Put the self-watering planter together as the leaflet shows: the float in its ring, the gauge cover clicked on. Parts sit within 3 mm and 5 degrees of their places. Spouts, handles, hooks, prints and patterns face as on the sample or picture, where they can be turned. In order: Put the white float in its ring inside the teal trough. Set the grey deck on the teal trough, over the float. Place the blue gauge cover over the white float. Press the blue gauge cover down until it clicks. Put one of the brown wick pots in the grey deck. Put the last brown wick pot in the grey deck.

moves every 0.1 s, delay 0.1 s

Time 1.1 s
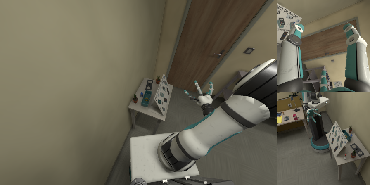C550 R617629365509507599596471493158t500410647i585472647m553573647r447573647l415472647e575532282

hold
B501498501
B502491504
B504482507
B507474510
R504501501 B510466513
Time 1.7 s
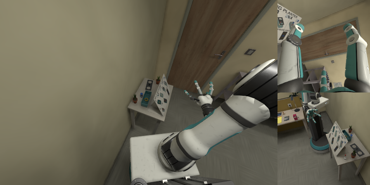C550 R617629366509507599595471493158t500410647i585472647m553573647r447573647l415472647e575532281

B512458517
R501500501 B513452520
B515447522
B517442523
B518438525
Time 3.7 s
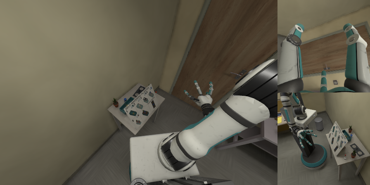C550 R616629365509507599596471493158t500410647i585472647m553573647r447573647l415472647e573532281

B511486511
B520476519
B527468526
B533460532
B537455536
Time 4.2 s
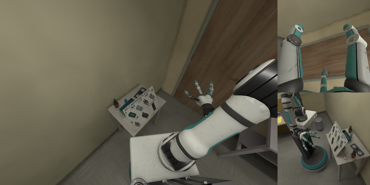C550 R617629366509507599596471493158t500410647i585472647m553573647r447573647l415472647e574532280

B539453538
B540453539
B540453539
B538456537
B534460534
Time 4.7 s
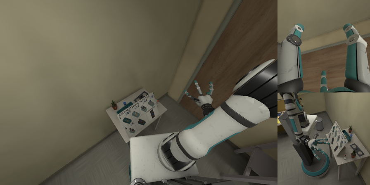C550 R617629365509507599596471493158t500410647i585472647m553573647r447573647l415472647e573532279

B529466529
B522473522
B515482514
B507492507
hold
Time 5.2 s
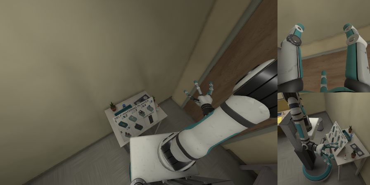C550 R616629365509507599596471493158t500410647i585472647m553573647r447573647l415472647e573532280

hold
hold
hold
hold
hold
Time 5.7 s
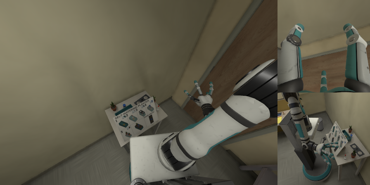C550 R617629365509507599596471493158t500410647i585472647m553573647r447573647l415472647e575532282

hold
hold
R491511502496495498500t500502500i498501500m499498500r501498500l502501500
R482524505492490495500t500506500i494502500m497495500r503495500l506502500
R480528507491488493500t500509500i492503500m495493500r505493500l508503500
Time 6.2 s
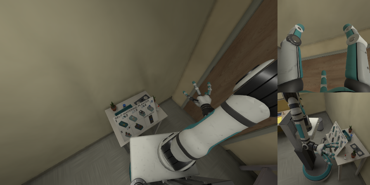C550 R614632366504511599595469499158t500412647i584473647m552571647r448571647l416473647e576532282

R480527507491487492500t500510500i491503500m494492500r506492500l509503500
R482525506491487491500t500509500i491503500m494492500r506492500l509503500
R483523505491486491500t500507500i490503500m494492500r506492500l510503500
R484521505492486490500t500505500i490503500m494492500r506492500l510503500
R485519504493486490500t500505500i490503500m493491500r507491500l510503500
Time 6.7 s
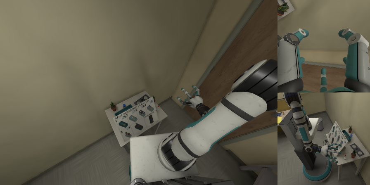C550 R603647370483528594585456528130t500426647i569478647m543559647r457559647l431478647e581536288

R486518504494486490500t500506500i490503500m494491500r506491500l510503500
R487518504495486489500t500507500i490503500m494491500r506491500l510503500
R487517505495486489500t500508500i489504500m494491500r506491500l511503500
R487516504495485489500t500509500i489504500m493491500r507491500l511504500
R488516504496485489500t500509500i489504500m493491500r507491500l511504500
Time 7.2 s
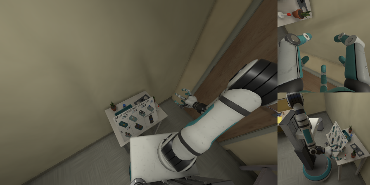C550 R595658372466543584563445554101t500437647i553483647m533545647r467545647l447482647e583539293

R488516504497486489500t500508500i489503500m493491500r507491500l511504500
R488515504497486489500t500508500i494502500m496495500r504495500l506502500
R488515504497485489500t500509500i495502500m497495500r503495500l505502500
R488515503498485490500t500510500i496501500m497496500r503496500l504501500
R488514503498485490500t500504499i498500499m499499499r501499499l502500499
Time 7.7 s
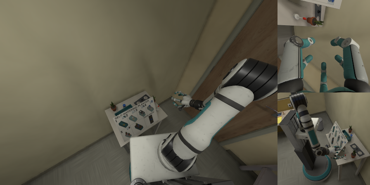C550 R588668374455556570533438571075t500451647i542487647m526535647r474535647l458487647e584541299

R488514503498485489500t500504499i492502498m495494498r505494498l508502498
R488514504499485489500t500502500i499501500m499499500r501499500l501501500
R488514504499485490500t500504500
R488515503499485490500t500501500i500501500m500499500r500499500l500501500
R488515503500485490500t500505499i494502498m496495498r504495498l506502498
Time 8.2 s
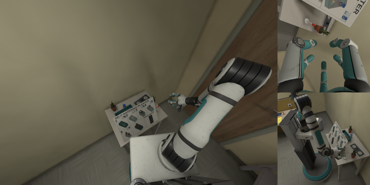C550 R582677376449567554498437577065t500457647i538488647m523532647r477532647l462488647e582544305

R488515504500484490500t500502500i501499500m501501500r499501500l499499500
R488515504500484490500
R488515504500484490500
R487516503500484491500
R486517503500484491500
